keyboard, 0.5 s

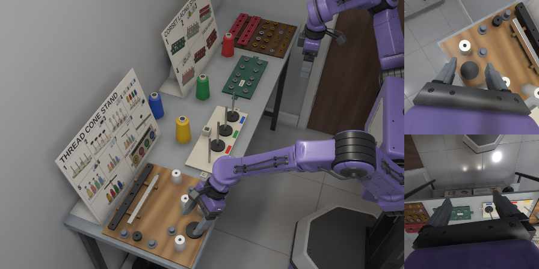R 356 871 1095, 0 100 0, -29 0 -96, 94. L -32 1055 596, -48 84 -26, -47 0 88, 66. Base. Camera 1131, 0 75 66, 100 0 0

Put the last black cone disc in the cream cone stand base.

L> a1 f37
